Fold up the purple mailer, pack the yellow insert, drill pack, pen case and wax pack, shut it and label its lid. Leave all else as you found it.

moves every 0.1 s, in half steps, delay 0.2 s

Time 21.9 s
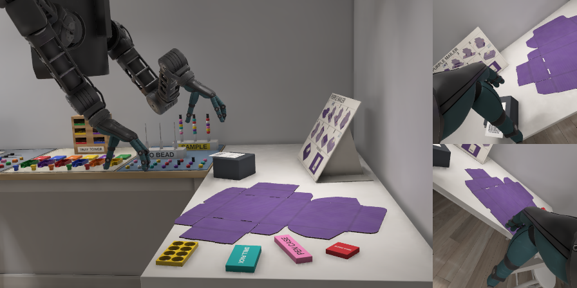C510 R435573591501600500599499487096t515488623i521606624m504606625r487607622e381451549 L490552661500600500401500513096t515512623i521394624m504394625r487393622e444540746

hold
Re489504499
Re475512497
Re463516496
Re462520497
Re465518498
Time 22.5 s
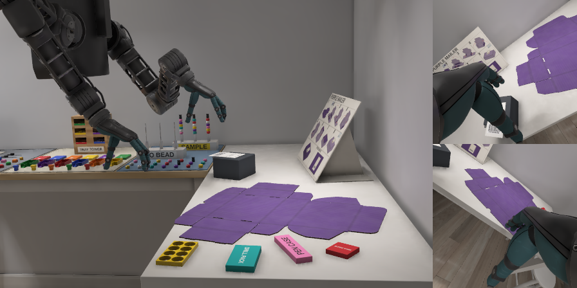C510 R435573591501600500599499487096t515488623i521606624m504606625r487607622e379452549 L490552661500600500401500513096t515512623i521394624m504394625r487393622e444540746

Re469516499
Re469516499
Re470518501
Re473516501
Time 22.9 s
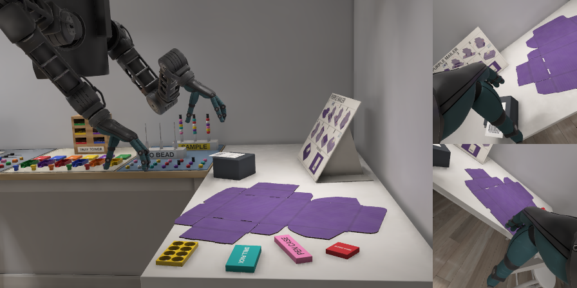C510 R435573591501600500599499487096t515488623i521606624m504606625r487607622e372456549 L490552661500600500401500513096t515512623i521394624m504394625r487393622e444540746

Re476516502
Re476514502
Re473514501
Re474516503
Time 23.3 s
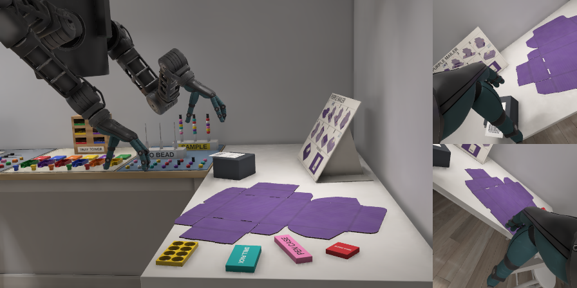C510 R435573591501600500599499487096t515488623i521606624m504606625r487607622e366459549 L490552661500600500401500513096t515512623i521394624m504394625r487393622e444540746

Re474516503
Re475518504
Re475516504
Re477518506
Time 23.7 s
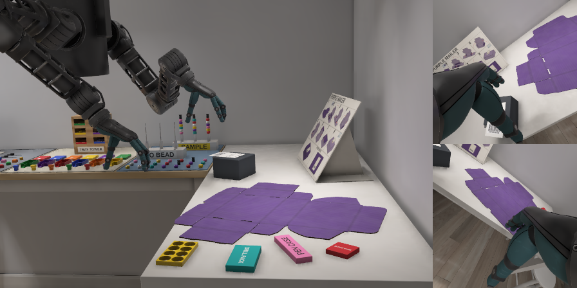C510 R435573591501600500599499488096t515488623i521606624m504606625r487607622e361462549 L490552661500600500401500513096t515512623i521394624m504394625r487393622e444540746

R498500501e473514504
Re477518506
Re475520507
Re473522508
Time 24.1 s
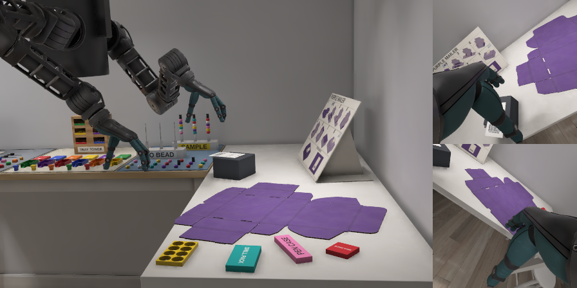C510 R435573591501600500599499488096t515488623i521606624m504606625r487607622e356466550 L490552661500600500401500513096t515512623i521394624m504394625r487393622e444540746

Re469522509
Re472522510
Re470526511
Re467528513
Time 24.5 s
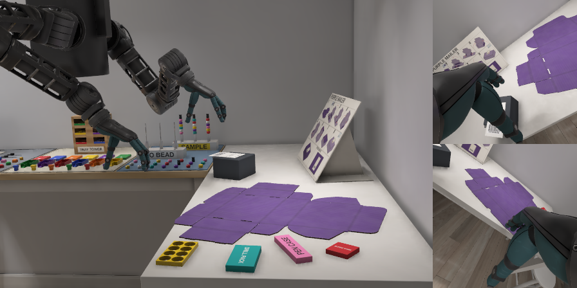C510 R435573591501600500599499488096t515488623i521606624m504606625r487607622e351470552 L490552661500600500401500513096t515512623i521394624m504394625r487393622e444540746

Re467530516 Le502504499
Re462534520
Re463534522
R500502500e465538523
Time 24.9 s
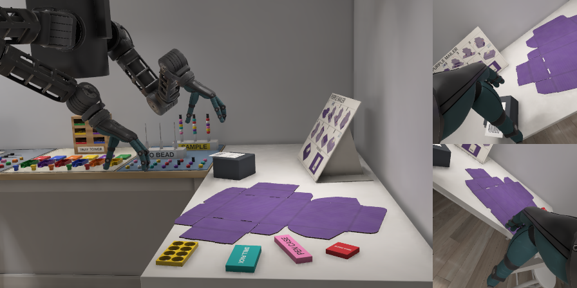C510 R435573591501600500599499488096t515488623i521606624m504606625r487607622e344475555 L490552661500600500401500513096t515512623i521394624m504394625r487393622e444540746

Re464540526
Re464540529
R501498502502500499500
R501500502
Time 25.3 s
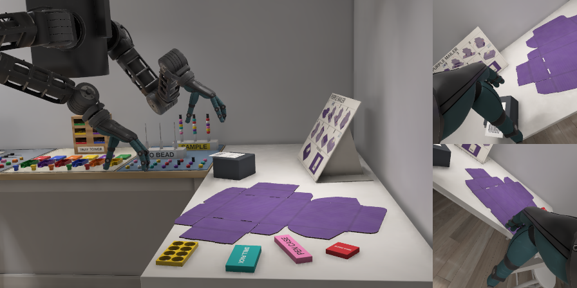C510 R435573590501600500599499488096t515488623i521606624m504606625r487607622e337483559 L490552661500600500401500513096t515512623i521394624m504394625r487393622e444540746

hold
hold
hold
R500504500e497508502 L500504500e500506500
R500518500e497522502 L500518500e500518500
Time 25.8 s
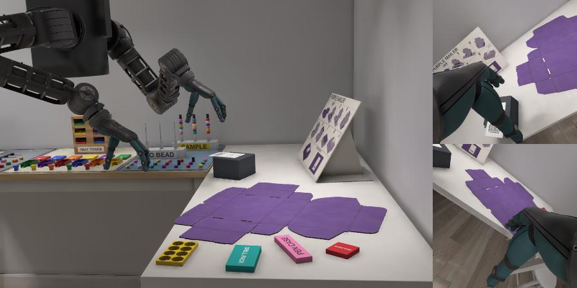C510 R435573591501600500599499488096t515488623i521606624m504606625r487607622e334486562 L490552661500600500401500513096t515512623i521394624m504394625r487393622e444540746

R500532500e498536501 L500532500e500534500
R500538500e500540500 L500538500e500540500
R500530500e500532500 L500530500e502534499
Re498516501 L500514500
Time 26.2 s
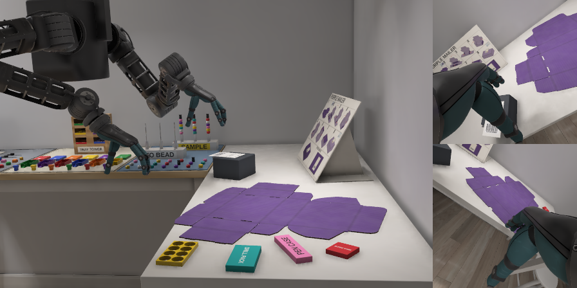C510 R435578591501600500599499488096t515488623i521606624m504606625r487607622e334489562 L490557661500600500401500513096t515512623i521394624m504394625r487393622e444543746

R500504500
hold
hold
hold
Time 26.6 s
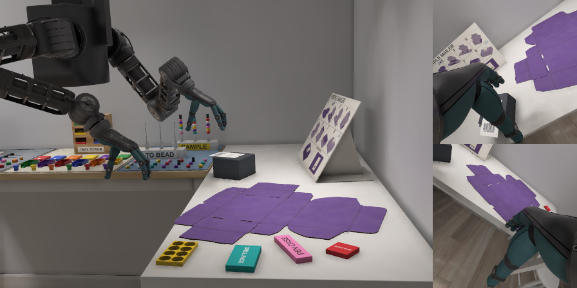C510 R435581591501600500599499488096t515488623i521606624m504606625r487607622e334494562 L490559661500600500401501513096t515512623i521394624m504394625r487393622e444547746

hold
B505500500
B516500500
B533500500
B548500500
B558500500
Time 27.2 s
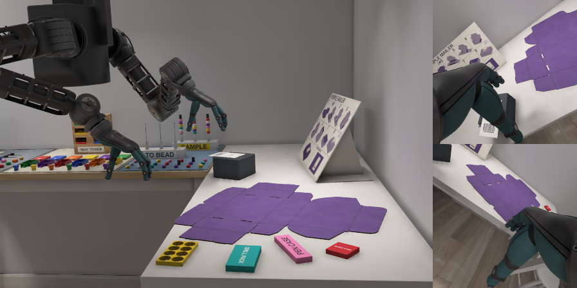C510 R436581591501600500599499488096t515488623i521606624m504606625r487607622e336494562 L491560661500600500401500513096t515512623i521394624m504394625r487393622e446547746

B561500500
B559500500
B551500500
B537500500
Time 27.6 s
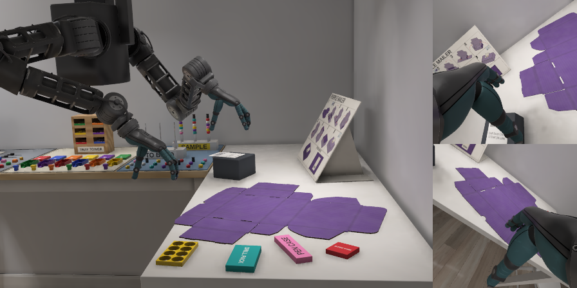C510 R458581588501600500599499488096t515488623i521606624m504606625r487607622e357494559 L513559658501600500401501513096t515512623i521394624m504394625r487393622e467547743

B520500500
hold
hold
hold
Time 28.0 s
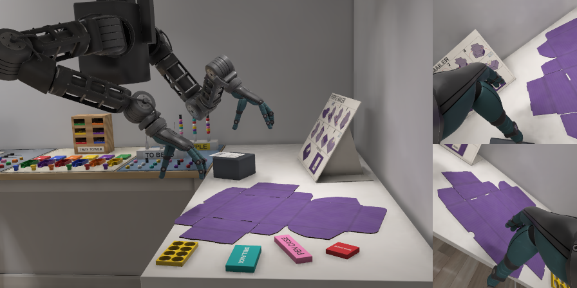C510 R475580586501600500599499488096t515488623i521606624m504606625r487607622e373494557 L530559656501600500401501513096t515512623i521394624m504394625r487393622e484547741

hold
hold
hold
R502500499t500501500i500499500m500499500r500499500 L500502500t500499500i500501500m500501500r500501500
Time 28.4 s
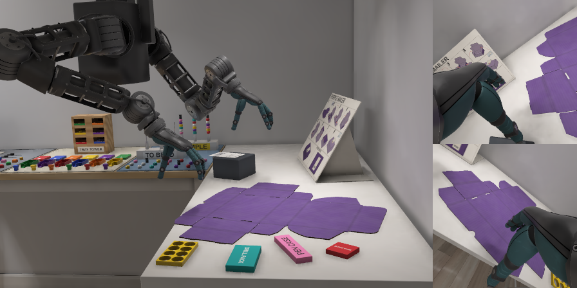C510 R474581586501600500599499488096t515488623i521606624m504606625r487607622e373494557 L529559656500600500401500513096t515512623i521394624m504394625r487393622e483547741

R511502488500496497500t500512501i500488501m500488500r500488500e511488488 L499508496498504497500t500489501i500512501m500512500r500512500
R524504473501492494500t500512501i500486501e531474475 L497516493498510494500t500488501i500514501r500512500
R541508449501486489500t500514501i500487500m500488500r500489500e551456462 L496532485496518488500t500486501i500513500m500512500r500512500
R559510433503480485500t500512500i500489500m500488500r500488500e569456458 L495544478492524483500t500488500i500511500m500512500r500512500
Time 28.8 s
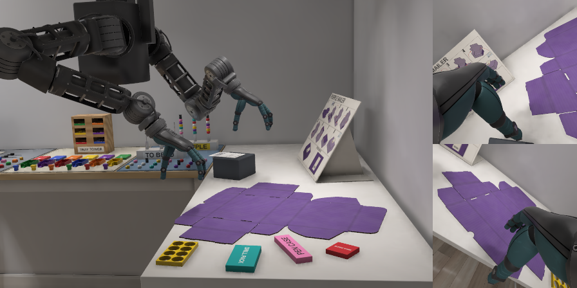C510 R475581585502600500599498488095t515492624i521601625m504603625r488603622e374493556 L529560656501600499401501514095t515508624i521399625m504397625r487397622e483547741

R570512421503474482500t500506500i500495500m500490500 L493554475489528480500t500494500i500503500m500502500r500507500
R576512416503472482500t500505500i500496500m500495500r500496500 L490556475488532479500t501480499i500511500m500506500r500506500
R578514412504472479500t500503500i500498500m500500499r500498500 L490558475490532478500t500496500i500503500m500502500
R578514412504472479500t500511500i500494500m500499500 L492558473490532478500t501483498i500511499m500508499
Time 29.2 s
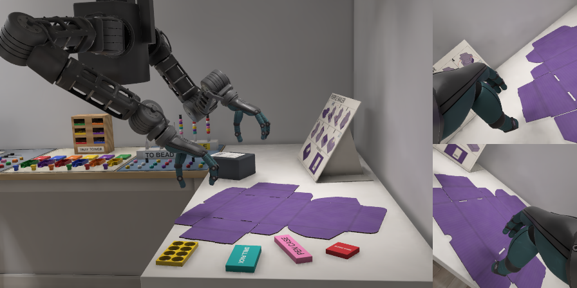C510 R488583571512599504599488504063t515507624i521585625m504585625r488586622e386485548 L528569651513599493406514531065t515492624i521414625m504411625r488413622e481549747

R578512409504474479500t500502500i500498500 L493558472490532478500t499507500i500497500m500502500
R578512412502474480500t500498500i500501500 L494558474489532480500
R579512413502474480500 L496554475489530480500e494498525
R579512413504472479500 L495550478491528482500t500504500
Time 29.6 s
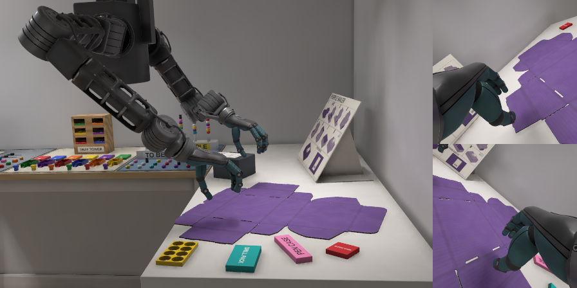C510 R504586554524596510594474522054t515514625i521581625m504584625r488585622e403483543 L527580645525595482418531549050t515483624i521420625m504417625r488415622e477551755

R575514414503474482500 L496538483492522483500
R569514419502476483500 L496528488494514489500
R554508439502482486500 L497514493496508495500
R536504458501488489500
